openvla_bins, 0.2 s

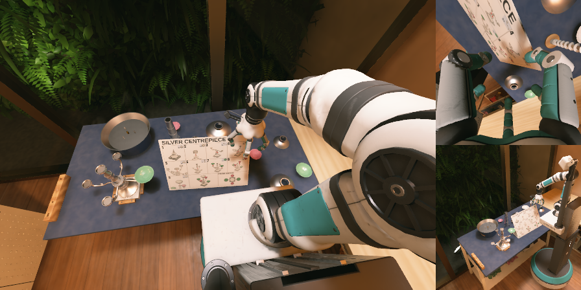R 119 -11 696, -2 53 85, 99 -12 10, 99, tips 0 -58 146, 55 -18 146, 34 46 146, -34 47 146, -55 -18 147. Base. Camera 896, 0 -53 -85

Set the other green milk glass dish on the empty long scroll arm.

166 128 133 128 129 131 160 128 128 128 128 128 128 128 128 128 128 128 128 128 128 128 128 128 128
